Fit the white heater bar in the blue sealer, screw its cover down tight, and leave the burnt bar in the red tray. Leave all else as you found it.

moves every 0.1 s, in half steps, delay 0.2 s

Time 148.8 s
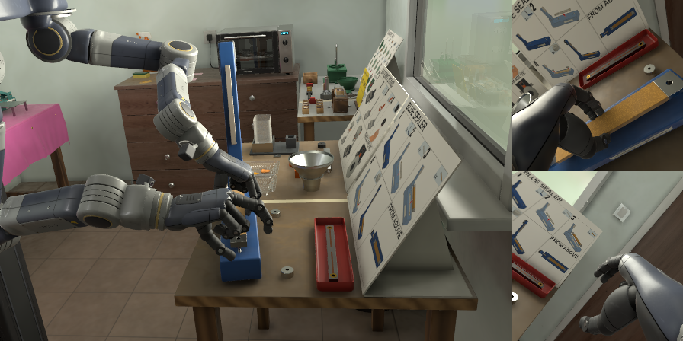C523 R489601423561579503579439504067t515506624i523590626m506587625r490540566l479539559e368601442 L482618485499600499400499495027t515474624i523432625m506432625r490457556l478458551e445548560

Rt500503500i500496500m500498500r500500499l500500499
Ri500495500m500497500r500500501l500500501
Rt500504500i500495500
Rt500503500i500495500r500500501
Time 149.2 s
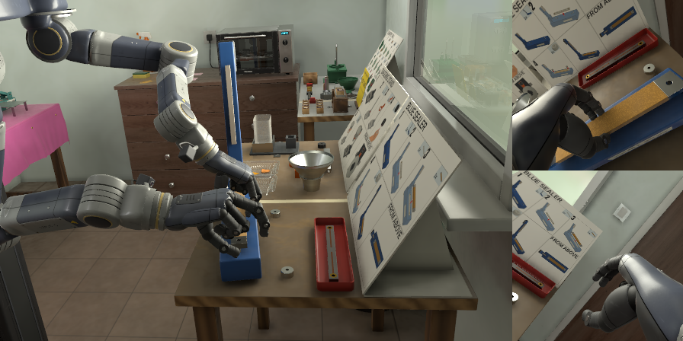C523 R489601423561579503579439504046t515517625i523579625m506577625r490540565l478539559e368601442 L482619485499600499400499495027t515474624i523432625m506432625r490457556l478458551e445548560

Rt500504500i500498500r500500499l501500499
Rt500499500i501500500r500500499l501500500 L498502502
Rt500500499i501499500 L498508502
Rt500499500i500499500 L498512502
L498512500
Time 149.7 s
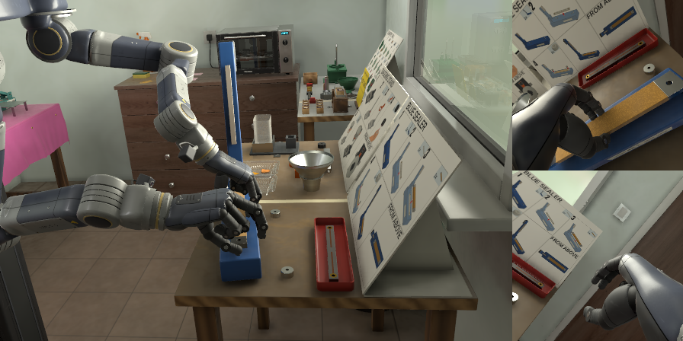C523 R489601423561579503579439504037t515522625i523574626m506573625r490540566l479539560e368601442 L482619485500600499400499495027t515474624i523432625m506432625r490457556l478458551e445548560

L498510500
L498510500
L498508500
hold
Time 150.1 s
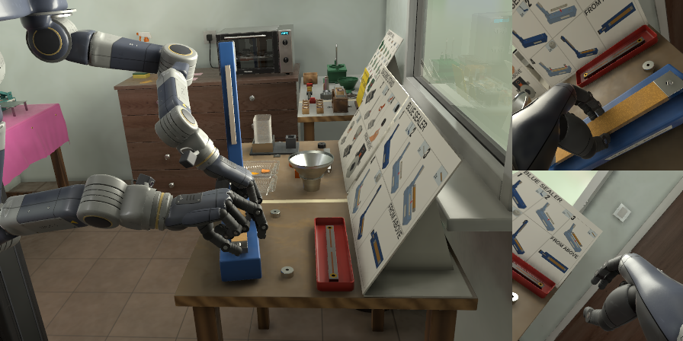C523 R489601423561579503579439504037t515521624i523573625m506573625r490540566l479539560e368601442 L482622485499600499400499495027t515474624i523432625m506432625r490457556l478458551e445550560

hold
R498500502 Lt501487497i500506499m500506498
Lt500496500i500502500m500502500
Lt500501500i500499500m500499500
Lt500502500i500498500m500498500
Lt500503500i500496500m500496500
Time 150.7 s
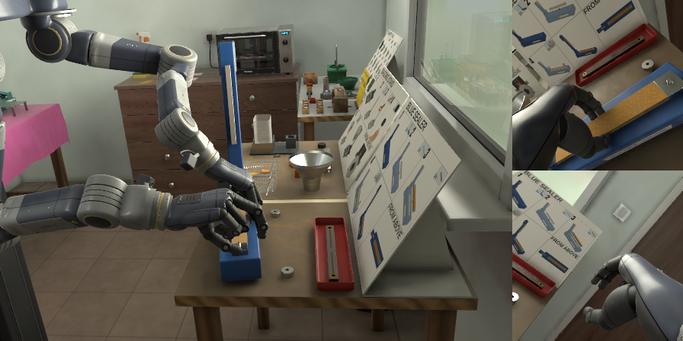C523 R489601423561579503579439504037t515521625i523573625m506573625r490540566l479539560e368601442 L482623485500600499400500495029t515476625i523432626m506432625r490457556l478458551e445550560

Lt500504500i500495500m500495500r500500501
Lt500507500i500491500m500493500r500503503l500501501
Li500491500r500502506l501502505
Li500493500r500501504l500502504
Li500495499r500500503l501502506
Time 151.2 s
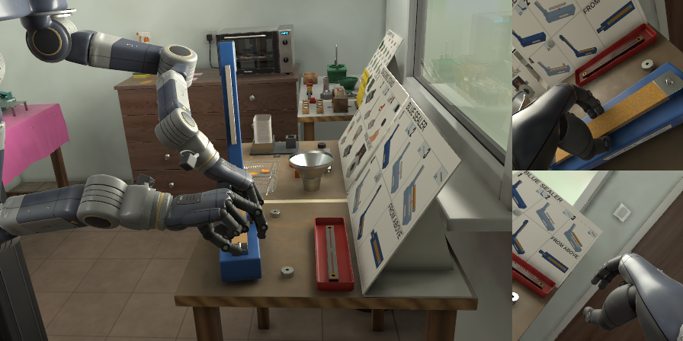C523 R489601423561579503579439504037t515521625i523573625m506573625r490540566l479539560e368601442 L482623485500600499400500495039t515480624i523426625m506426625r490458557l478458551e445550560

Lr500500502
Li500501500m500499500l501500504
Li500503501r500500502l500500502
Li500504501r500500502
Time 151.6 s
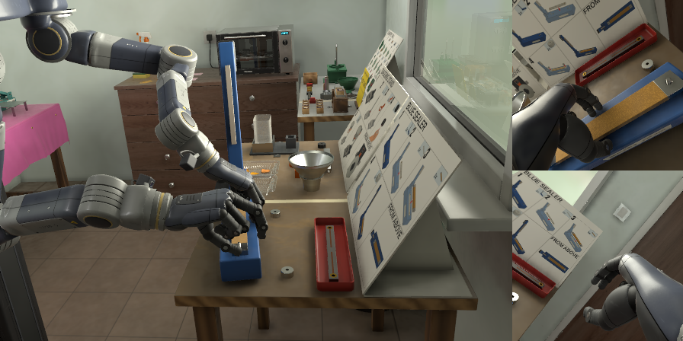C523 R489601423561579503579439504037t515521625i523573625m506573625r490540566l479539560e368601442 L482623485500600499400500495048t515484624i523419625m506423625r490460562l478461557e445550560

L498494502m500499501r500500502
L498478502r500500502
L498456500r500500502e507474507
L496432500e509460509
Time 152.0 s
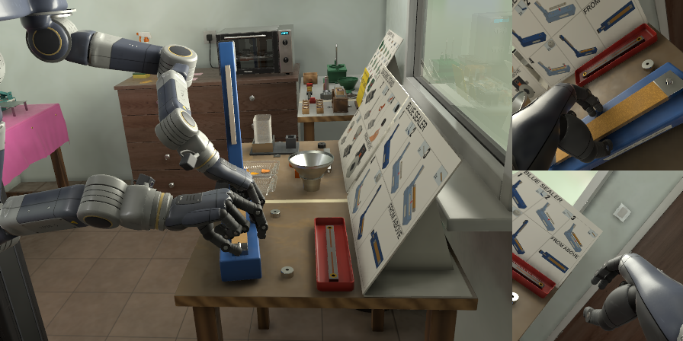C523 R489601423561579503579439504037t515521625i523573625m506573625r490540566l479539560e368601442 L482623485500600499400499495047t515484624i523422626m506422625r490460564l478461559e445550560

R496498504500498500500 L484416499500500498500e509456509
R500500518498494502500 L451428496501500492500
R503500534496488504500 L419448497503500486500
R507500554493480509500 L404464501502500482500e505492487
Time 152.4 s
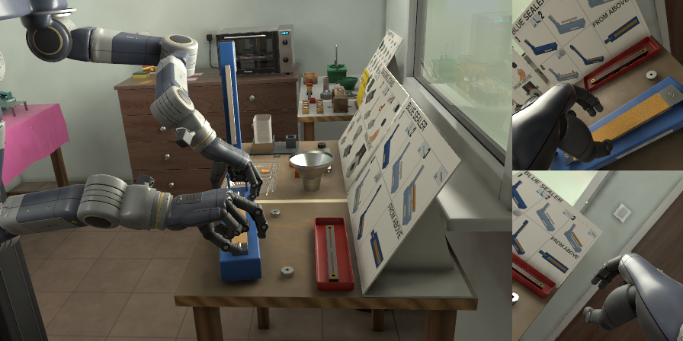C523 R489601423561579503579439504037t515521625i523573625m506573625r490540566l479539560e368601442 L481609485500600499400500495047t515484624i523423626m506422626r490460566l478461559e446543561

R508502570489472511500 L403476515502500482500e503498486
R511502577489470513500 L422486547501500486500e496502518
R512502581489470513500 L447492577501500490500e489498555
R512502585489468513500 L471498597e480488584
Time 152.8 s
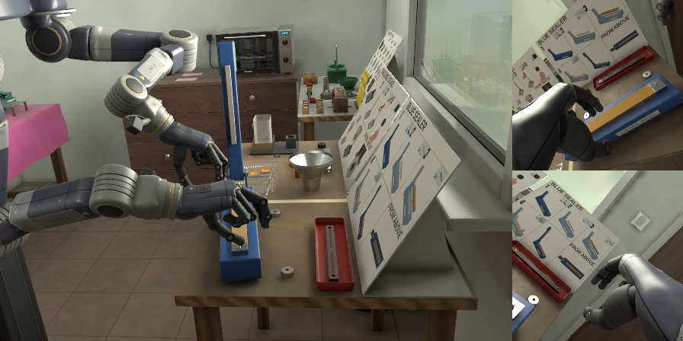C523 R491602434555583507581444519037t515521625i523573625m506573625r490540566l479539560e372601443 L462600486513599500401513495047t515484624i523423626m506422626r490460566l478461559e447541560

R512502583489468513500 L487502604500500498500e469476601
R512502581489468513500 L496502605e456468611
R512502581489470513500 L495502603e444464610
R510502581489470513500 L495500603502500500500e433454605
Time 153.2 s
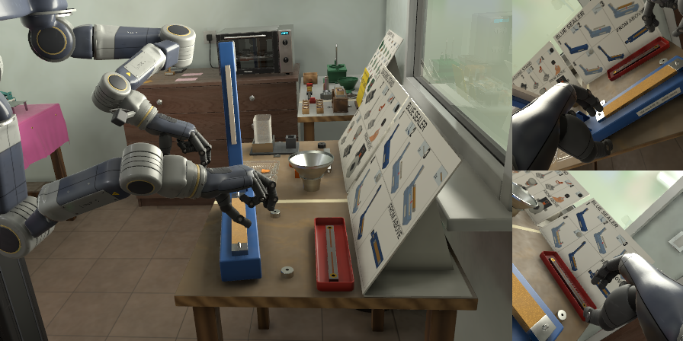C523 R493603453544589512578455543037t515521625i523573625m506573625r490540566l479539560e384602448 L455599505519598500402519495047t515484624i523423626m506422626r490460566l478461559e443538577

R509502579487468513500 L495500603502500498500e421448600
R511502579489468513500 L495502601e408446593
R512502581489470513500 L495502601e395442584
R512504581489470513500 L497500603500500498500e386438569
